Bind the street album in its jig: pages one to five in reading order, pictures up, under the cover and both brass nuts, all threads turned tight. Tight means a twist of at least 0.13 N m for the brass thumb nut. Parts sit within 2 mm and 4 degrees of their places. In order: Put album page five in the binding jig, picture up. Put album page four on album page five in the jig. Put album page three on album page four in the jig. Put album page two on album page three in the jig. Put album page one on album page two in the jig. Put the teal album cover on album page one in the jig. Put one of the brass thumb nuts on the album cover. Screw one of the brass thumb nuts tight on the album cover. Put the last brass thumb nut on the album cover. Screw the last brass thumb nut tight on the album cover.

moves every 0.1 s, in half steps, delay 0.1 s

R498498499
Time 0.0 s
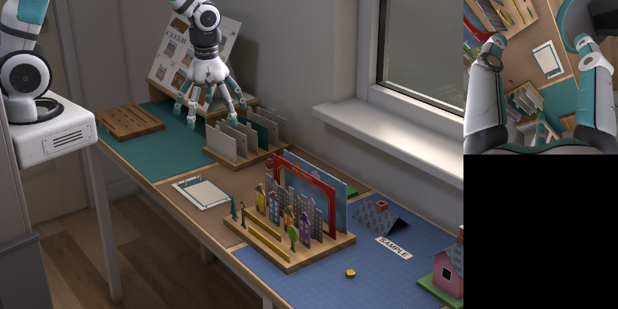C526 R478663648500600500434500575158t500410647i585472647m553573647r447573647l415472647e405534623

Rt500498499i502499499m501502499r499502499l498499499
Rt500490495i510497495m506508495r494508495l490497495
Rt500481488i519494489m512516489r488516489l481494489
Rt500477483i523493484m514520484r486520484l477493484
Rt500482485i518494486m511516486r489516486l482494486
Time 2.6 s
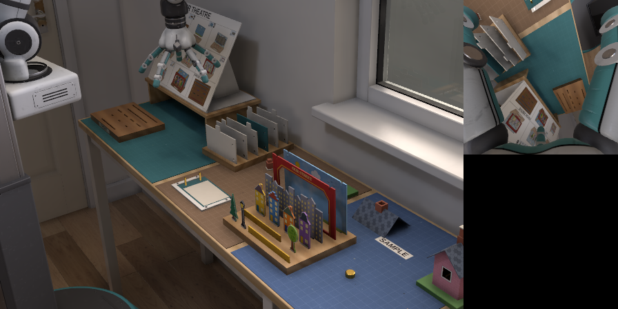C526 R453663719500600500434500575158t500383627i611464629m569596629r431596629l389464629e380534693

hold
hold
hold
hold
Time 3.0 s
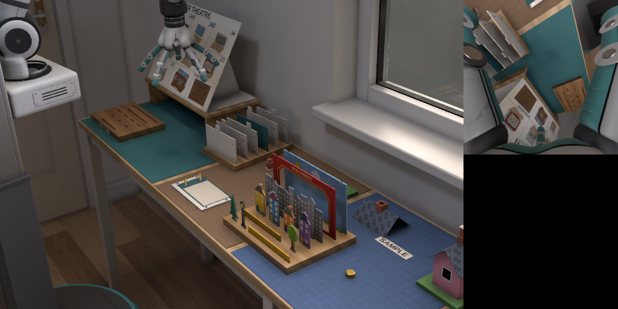C526 R453663720500600500434500575158t500383627i611464629m569596629r431596629l389464629e379534696

hold
hold
hold
hold
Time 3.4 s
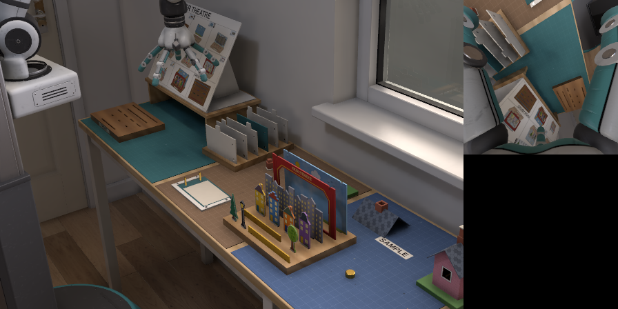C526 R452663721500600500434500575158t500383627i611464629m569596629r431596629l389464629e379534696

R499492497e500494500
R498478499e500480500
R498462499e498464499
R498452499e497458498
R499450497e497458498
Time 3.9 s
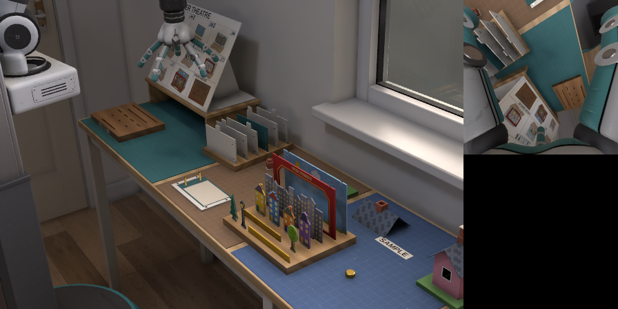C526 R452657721500600500434500575158t500383627i611464629m569596629r431596629l389464629e379527696

R499454497e498458499
R499460497e502460501
R498472499e508462503
R498486499e508478503
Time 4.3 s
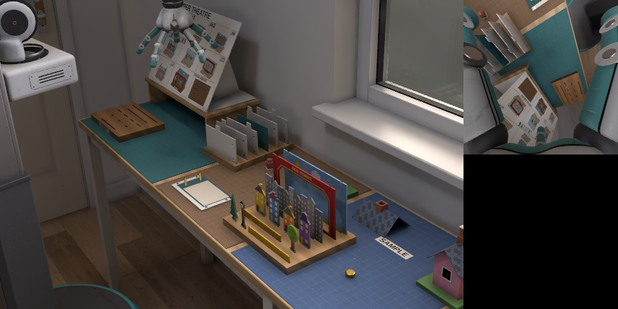C526 R453647721500600500434500575158t500383627i611464629m569596629r431596629l389464629e379518696

hold
hold
hold
hold
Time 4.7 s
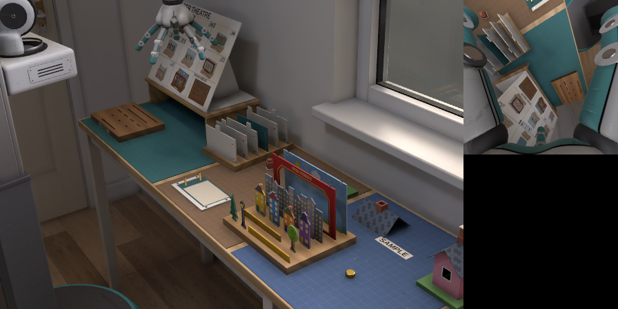C526 R452646721500600500434500575158t500383627i611464629m569596629r431596629l389464629e379517696

R512522489501486503500t500502502i498501502m499498502r501498502l502501502
R527550479502470508500t500506505i495502504m496494504r504494504l505502504
R542572470501458513500t500509507i491503506m494491506r506491506l509503506
R552586466499450516500t500511508i489504507m493491507r507491507l511504507
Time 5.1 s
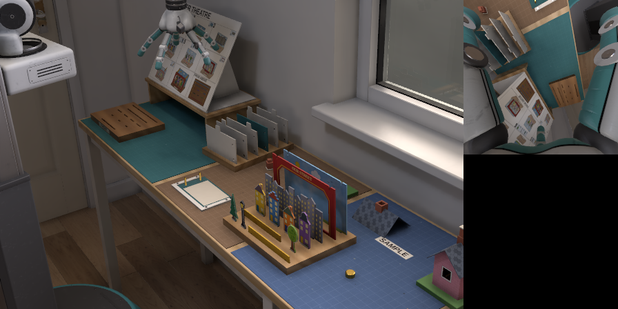C526 R456654718495600500424496564158t500387630i608465632m567592632r433592632l392465632e391523697

R554590463499446516500t500511508i490503507m494491507r506491507l510503507
R554590463498444515500t500511508i491503506m494491507r506491507l509503506
R555586461494444513500t500510507i490503507m493491508r507491508l510503507
R554582463494446513500t500508505i494502504m497496503r503496503l506502504
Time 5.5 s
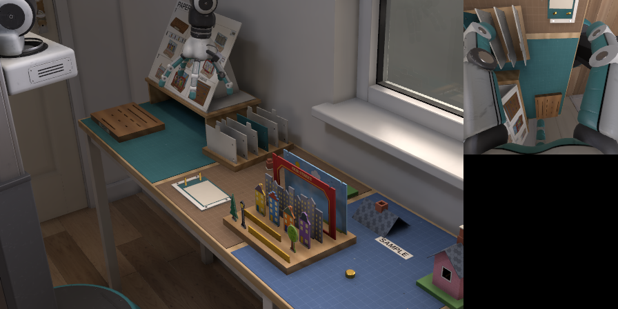C526 R468674710483598494405485528158t500400641i596469640m559581640r441581640l404469640e413540699

R544566471494458510500t500502501i495502503m497497503r503497503l505502503
R531546477494470506500t500501501i496501502m498497502r502497502l504501502
R515522488497484501500
Rt500499500i500499500m500499500r500499500l500499500
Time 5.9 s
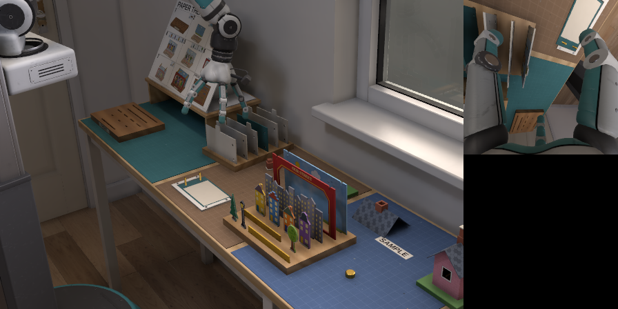C526 R477687704479596485402478500158t500405644i590471644m556577644r444577644l410471644e423552700

Rt500503501i494502503m496494503r504494503l506502503
R498496499500500500500t500501500i500500501m500500501r500499500l500500501
Rt500502501i497501501m498498501r502498501l503501501
Rt500500501i502500499m501502499r499502499l498500499
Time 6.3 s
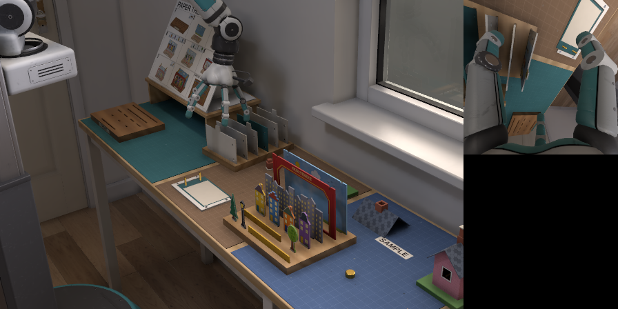C526 R477688704479597485402479500158t500407644i588471645m554574646r446574645l412471645e423552700

Rt500500501
hold
R497496501
hold
Rt500500499
